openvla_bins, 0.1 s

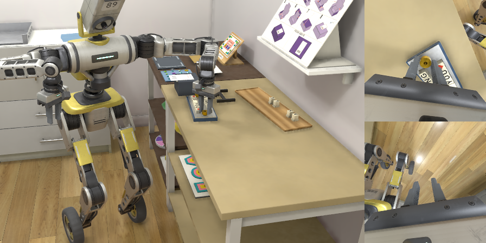R -480 -12 1575, -12 86 50, -49 38 -78, 30. L 99 -49 1795, -1 90 44, -79 -28 55, 30. Base. Camera 792, 1 -90 -44

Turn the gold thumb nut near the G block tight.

128 128 128 128 128 128 69 128 129 128 128 127 127 70 128 128 128
